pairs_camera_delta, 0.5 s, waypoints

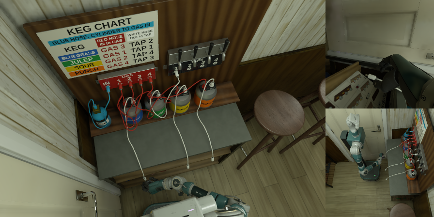R -89 438 1331, -56 -21 80, -71 62 -34, 31, tips 15 24 124, 24 69 125, 7 70 125, -10 40 66, -21 39 59. Base. Camera 2057, 0 -42 -91

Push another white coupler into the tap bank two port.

position x=-19 y=-6 z=+31 rotation rx=+0.0 ry=+0.7 rz=-0.4 thumb thumb_x=+0 thumb_y=+0 thumb_z=+0 index index_x=+0 index_y=+0 index_z=+0 ring ring_x=+0 ring_y=+0 ring_z=+0 little little_x=+0 little_y=+0 little_z=+0 | base forward=+0 left=+0 turn_left=+0.0
